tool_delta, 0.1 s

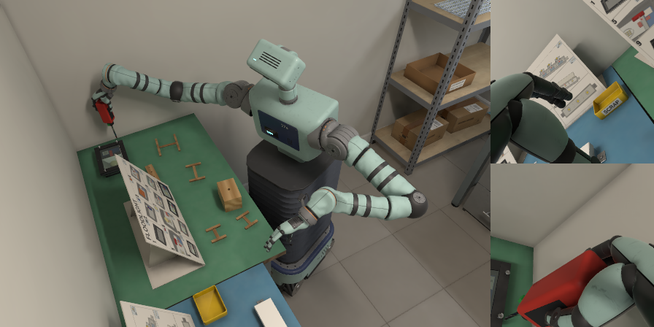R -644 935 1266, 1 100 1, -99 1 17, 36, tips 11 14 104, 17 62 105, 3 63 105. L 65 1017 637, -38 89 -24, 74 45 50, 81, tips 13 10 103, 18 -89 104, 3 -89 105. Base. Camera 1165, -3 71 70, 100 4 0

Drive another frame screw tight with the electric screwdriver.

R501500499500500500484t503528492i500483495m500490496 L500500500t500500500 B500500500
